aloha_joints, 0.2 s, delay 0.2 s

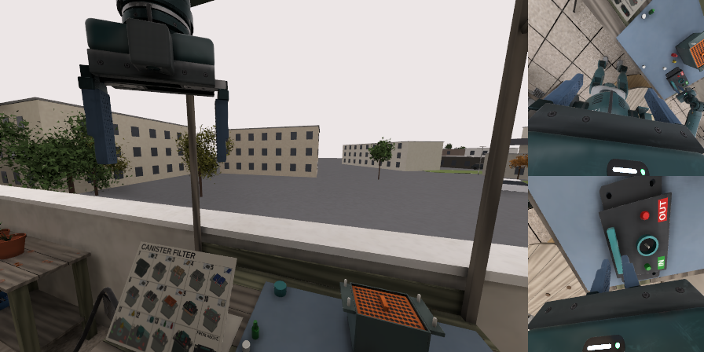R joints 68 122 -95 119 -91 63 -58, 180 -540 107, 0 0 -100, 81 -59 0, 21. L joints 165 -3 -134 56 -10 111 -138, 352 20 607, 0 0 -100, 0 -100 0, 110. Torso joints 479. Base. Camera 118 -27 608, 95 -29 -14, -29 -96 0
[2.874, -0.050, -2.345, 0.975, -0.167, 1.936, -2.416, 1.00, 1.181, 2.131, -1.653, 2.070, -1.584, 1.108, -1.005, 0.19, 0.479, 0.000, 0.000, 0.000]

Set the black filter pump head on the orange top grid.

[2.873, -0.052, -2.345, 0.973, -0.167, 1.937, -2.416, 1.00, 1.171, 2.102, -1.694, 2.050, -1.604, 1.061, -0.994, 0.27, 0.479, 0.000, 0.000, 0.000]
